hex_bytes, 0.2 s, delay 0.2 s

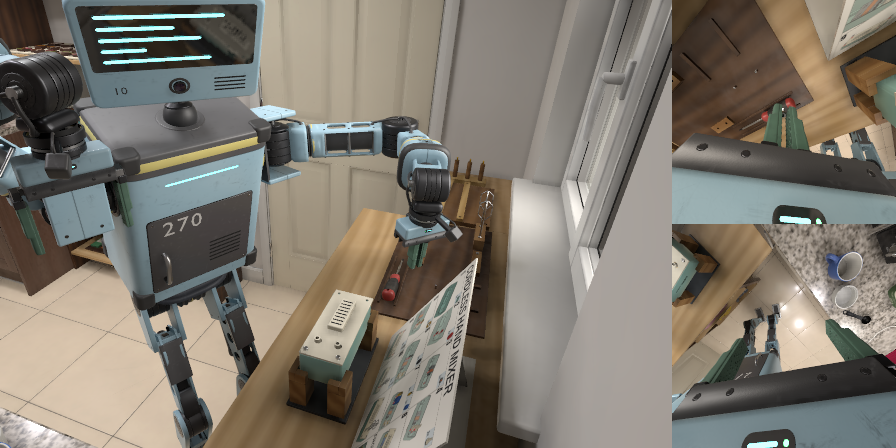R -361 344 565, 0 100 0, -75 0 -66, 110. L 195 602 870, -4 100 9, -91 0 -41, 7. Base. Camera 760, 1 50 87, 100 -2 0

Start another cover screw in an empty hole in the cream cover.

800800800800800800000814A697917C181B506FF1800800800
